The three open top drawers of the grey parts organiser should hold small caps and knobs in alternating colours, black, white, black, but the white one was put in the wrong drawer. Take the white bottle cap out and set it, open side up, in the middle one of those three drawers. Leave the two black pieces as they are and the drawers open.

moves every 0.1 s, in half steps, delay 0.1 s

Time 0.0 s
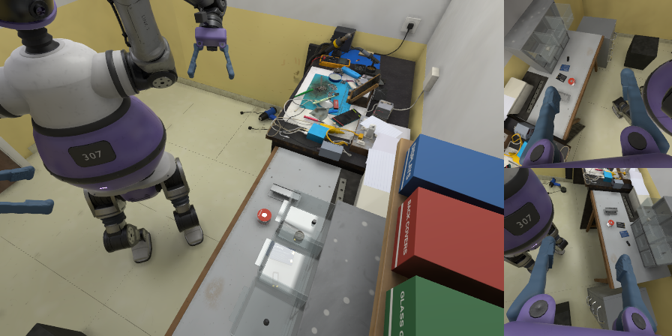C551 R396604319554565554571499430100e300613302 L471598411501564423400493494100e439524391

hold
L505500493e491498500
L514498482502500499496e477496503
L524498468502502499500e480504490
L538498455504504498491e493516468
L551500441506504499500e497524457
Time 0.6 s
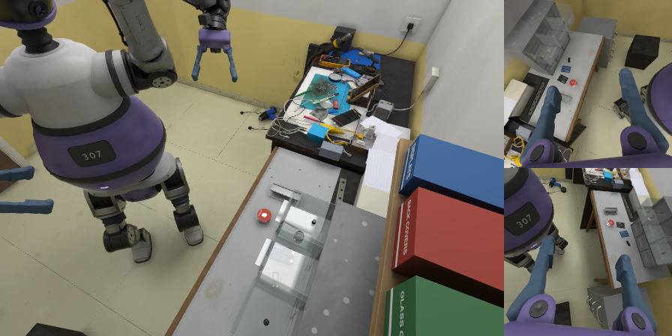C551 R395604319554565554571499430100e300613302 L475597406500564424400494495092e436524390

L560504428506506499490e490516470
L565506424507506496500e496518469
L565506424506506495490e507526459
L567512423509506496500e516532456
L567516423509508496491
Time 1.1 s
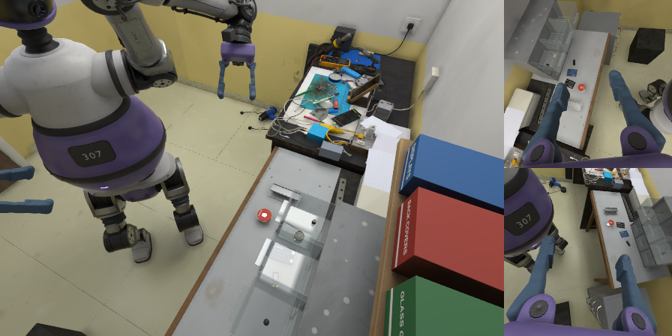C551 R396604319554565554571499430100e300612302 L492599386496570429400496501068e436530379

L565520424509508496500
L563522424509508496490
L563526424511510495500
L563530424511510495487
L561534425512508497500
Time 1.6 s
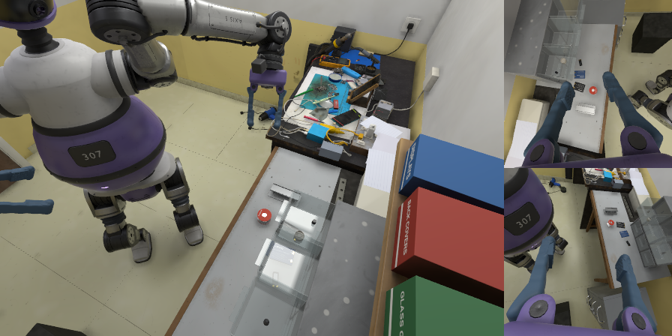C551 R396604319554565554571499430100e300612302 L510605365492577437401498510045e443540369

L560538428512508497500
L559542429509510496500
L556548428509510496500
L552554430511508495500
L547560432511508495500
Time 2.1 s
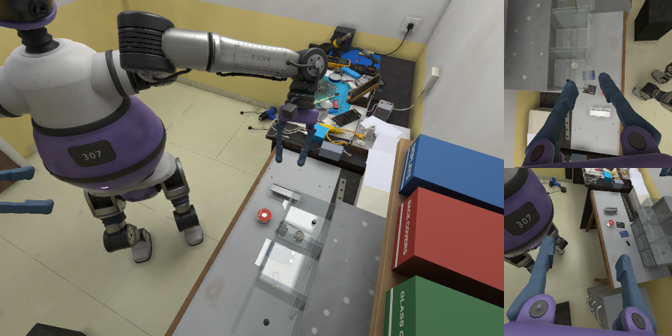C551 R396604319554565554571499430100e300612302 L525617345488584447402499520036e453552362

L542566435509508496500
L537574439509508496500
L529580446509508496500
L521586452509506496500
L514586460507506496500
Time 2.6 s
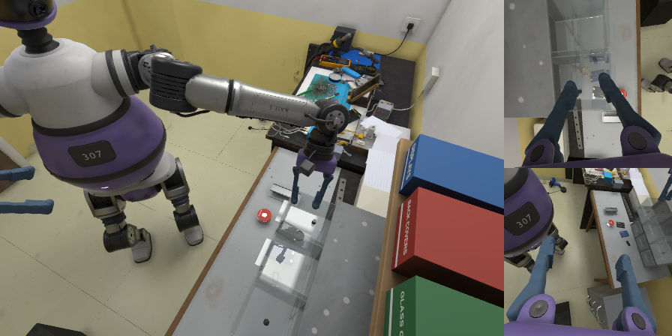C551 R396604319554565554571499430100e300612302 L535639327487589457404499528036e464572356

L505580469505504497500
L499566480503504496500
L497548488
L496528493502500499500
L498514496502500499500
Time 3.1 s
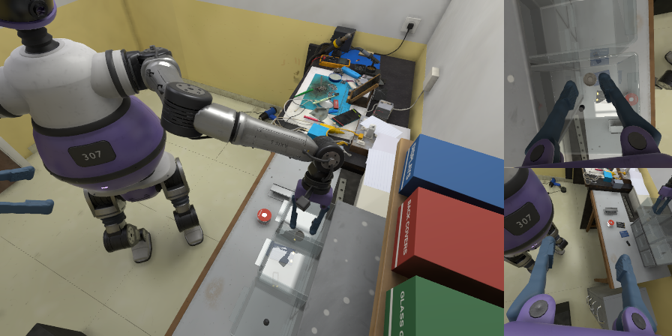C551 R396604319554565554571499430100e300612302 L535655321487591460405500531036e466581354

L499508498
hold
hold
L500502500
L497510499
L496520495500502500500
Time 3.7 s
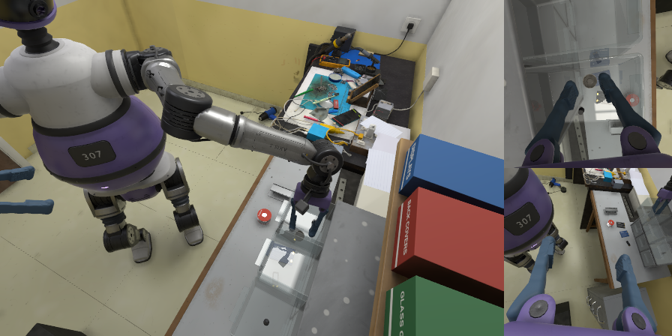C551 R396604319554565554571499430100e300612302 L535656321487591461405500531036e466583354

L497526495
L497526495498502501500
L498520496
L498512496
L499506498
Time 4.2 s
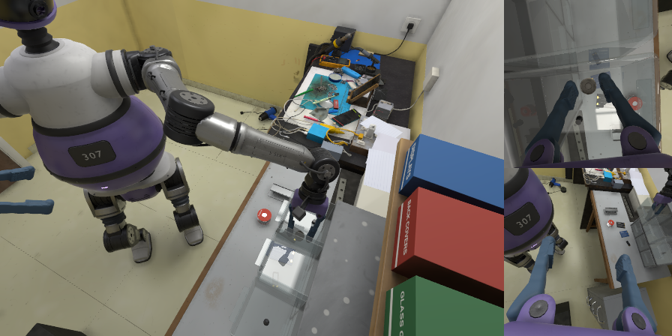C551 R396604319554565554571499430100e300612302 L534663320486591460405500533036e467587353

hold
hold
L500500500500500500485
hold
hold
hold
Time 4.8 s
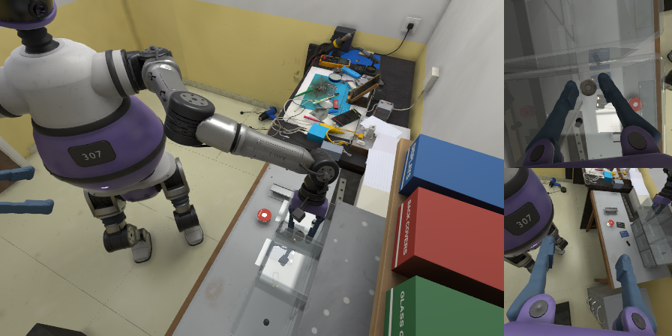C551 R396604319554565554571499430100e300612302 L534663319486591460405500532027e467587353

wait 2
L501498502
L502488504
L504472507
L502452508500502500500
L502436508502504499500
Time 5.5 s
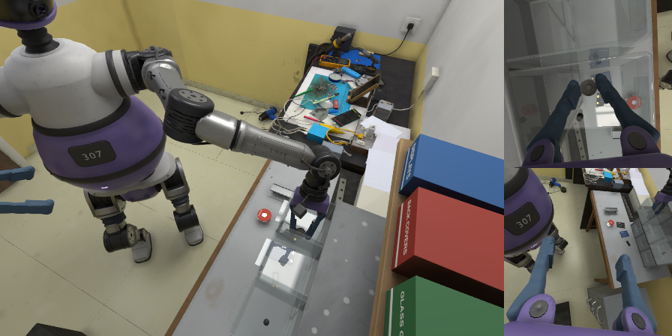C551 R396604319554565554571499430100e300612302 L534657321486591460406500533026e466583354

L499430503502504499500
L497432495500504500500
L495448489
L494466487500502500500
L498484492
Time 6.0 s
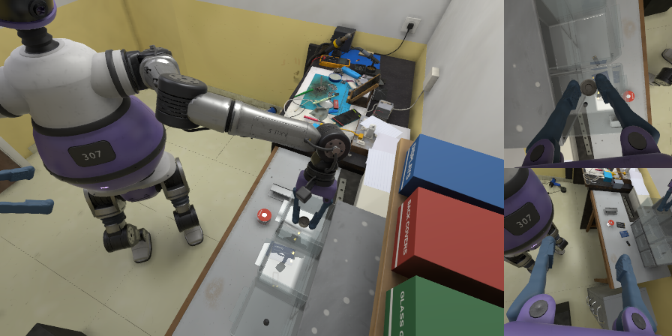C551 R396604319554565554571499430100e300612302 L534642320485591461407500536026e464576354

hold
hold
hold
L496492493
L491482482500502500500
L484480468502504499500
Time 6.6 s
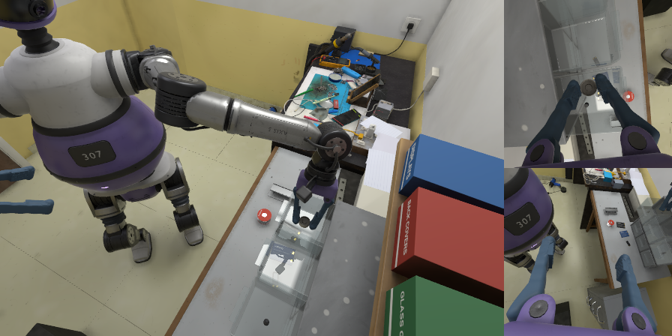C551 R396604319554565554571499430100e300612302 L533640318485591461407500536026e464575355

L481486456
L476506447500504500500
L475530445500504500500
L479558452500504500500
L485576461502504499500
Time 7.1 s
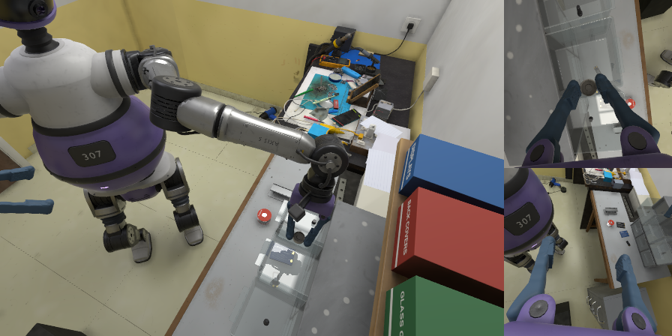C551 R396604319554565554571499430100e300612302 L528640306484591463408500539026e462578353

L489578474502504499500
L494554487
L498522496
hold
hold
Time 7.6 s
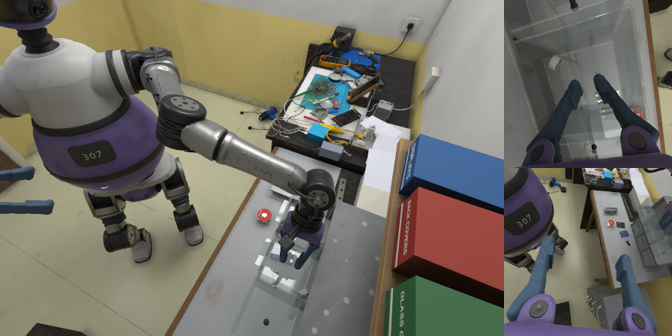C551 R396604319554565554571499430100e300612302 L525656300484592464409500542021e462588351

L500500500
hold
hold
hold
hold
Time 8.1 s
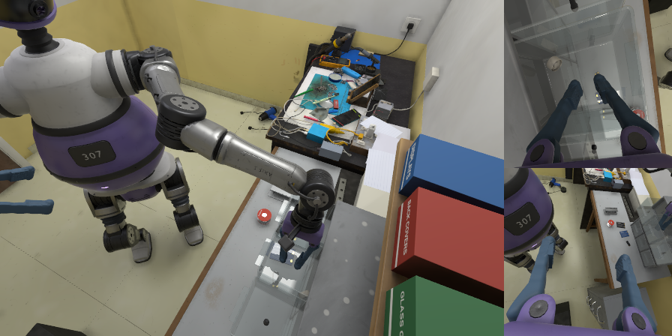C551 R396604319554565554571499430100e300612302 L525656300484592464409500541021e462587351

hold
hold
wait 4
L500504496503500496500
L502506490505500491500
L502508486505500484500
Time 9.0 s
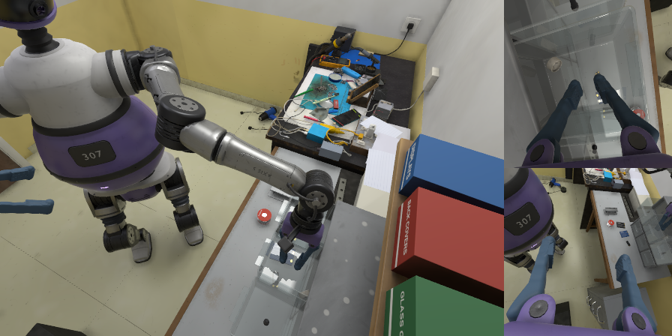C551 R396604319554565554571499430100e300612302 L525656299485593465409501542021e462588351

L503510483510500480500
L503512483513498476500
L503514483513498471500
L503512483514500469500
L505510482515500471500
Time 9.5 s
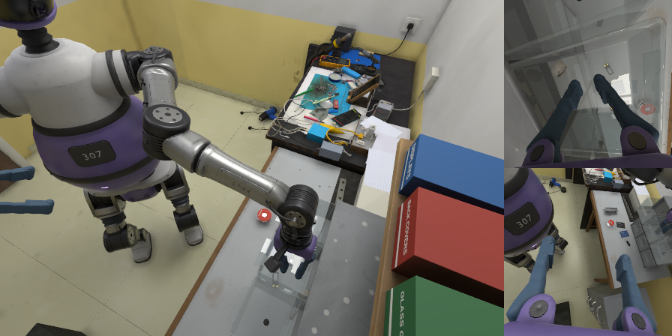C551 R396604319554565554571499430100e300612302 L526659295507597475411517542021e454592348

L505510482512498474500
L503510483509498478500
L502508486507500483500
L501506488505500488500
L505502488
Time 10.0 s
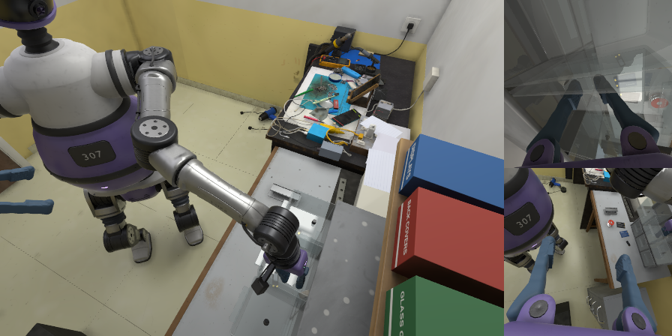C551 R396604319554565554571499430100e300612302 L527662291527595485416531544021e448598345

L507500488
L510498488
L510496488
L506498490
L505500491
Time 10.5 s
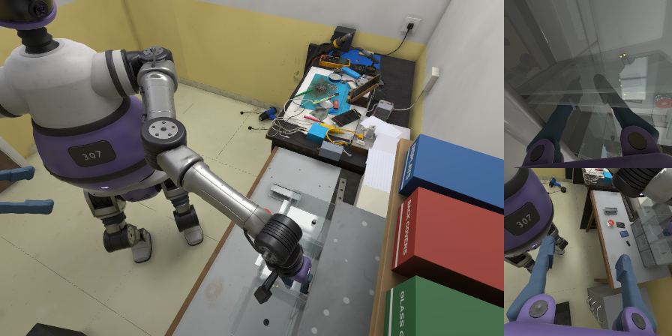C551 R396604319554565554571499430100e300612302 L529661287528595485416532544021e452600347

L503500492
L504500494
L501498497
L497496504
L496492506
